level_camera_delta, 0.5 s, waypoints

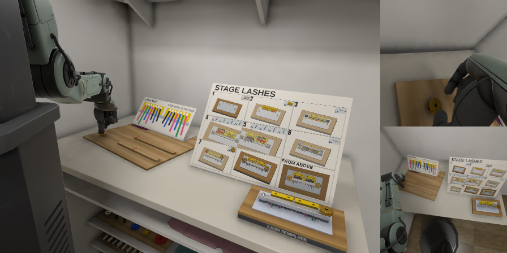R -356 353 964, 0 100 3, -10 -3 99, 20, tips 22 29 129, 23 84 130, 8 52 90, -13 48 80. Base. Camera 384, 1 32 95, 100 -3 0

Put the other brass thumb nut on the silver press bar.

R494524498500500500499t500500500i499500499m499500499r500500500 B500500500
